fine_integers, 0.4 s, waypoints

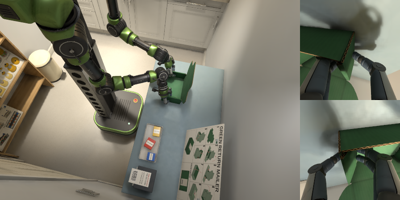R 490 -73 937, 32 15 -94, -3 99 14, 31, tips 0 -26 144, 12 24 145, -12 22 145. L 489 124 931, 43 -27 -86, 14 96 -23, 4, tips 0 12 144, 12 -9 144, -12 -8 144. Base. Camera 476 -634 2105, -8 40 -91, 97 22 1
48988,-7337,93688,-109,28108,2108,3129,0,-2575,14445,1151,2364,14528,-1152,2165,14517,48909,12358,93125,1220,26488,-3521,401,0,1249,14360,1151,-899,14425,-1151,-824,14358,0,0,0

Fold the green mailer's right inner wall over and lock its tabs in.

49032,-7718,93279,-356,26861,2064,1117,0,-1522,14237,1152,1604,14458,-1151,1495,14425,48854,12360,92917,1200,26519,-3569,30,0,-599,13494,1152,200,13925,-1152,1260,13173,-3,-4,-1
